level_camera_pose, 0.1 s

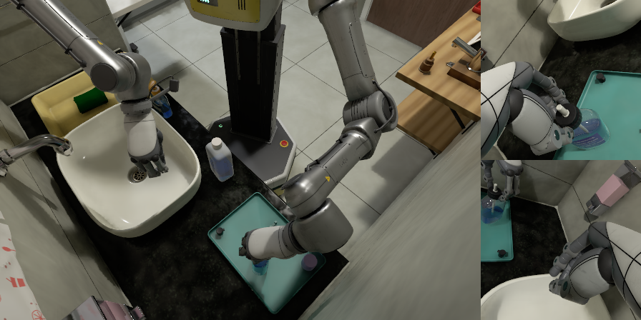R -225 609 363, 0 100 0, 8 0 -100, 3, tips 17 41 134, 26 60 135, 7 60 135, -11 44 72. L 22 719 179, -1 100 -1, 100 1 4, 25, tips 15 -31 133, 26 -76 135, 6 -67 133, -11 -47 60. Base. Camera 856, -4 85 52, 100 4 0
R444652341500600500508500400003t500500500i500500500m500500500r500500500 L505680295499600499600501504025t500500500i500500500m500500500r500500500 B500500500

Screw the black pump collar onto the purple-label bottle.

L506682295500600500600500504010t502473491i498518495m500509497r500501500
